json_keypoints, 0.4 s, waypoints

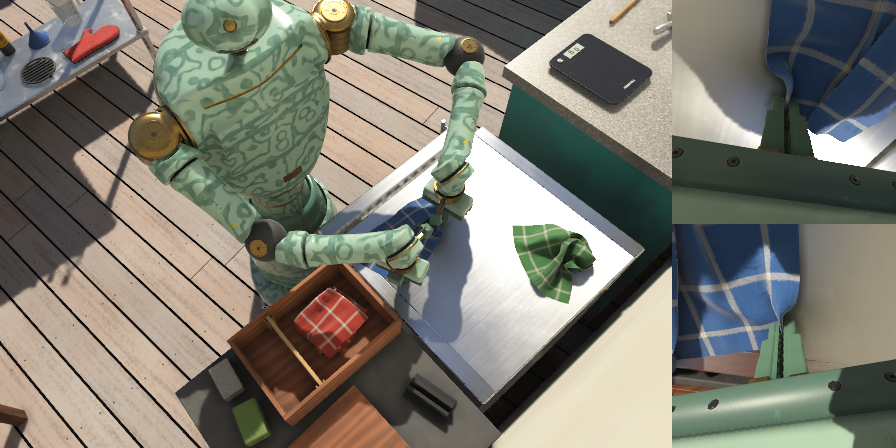R 551 31 15, -4 10 -99, 93 37 0, 3. L 498 215 14, -1 0 -100, -98 -20 1, 3. Base. Camera 901 -306 1177, -43 23 -87, 62 77 -10
{"right": {"points": [554.8, 19.6, 133.9, 540.1, 27.0, 14.5, 561.1, 35.5, 14.6]}, "left": {"points": [499.0, 215.1, 133.7, 487.2, 212.5, 13.8, 509.3, 217.0, 13.6]}, "base": [0.0, 0.0, 0.000]}

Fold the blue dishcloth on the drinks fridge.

{"right": {"points": [537.0, 13.7, 165.8, 525.5, 21.8, 46.0, 548.8, 29.4, 46.8]}, "left": {"points": [494.6, 215.8, 166.2, 485.3, 214.5, 46.0, 508.2, 218.6, 46.4]}}
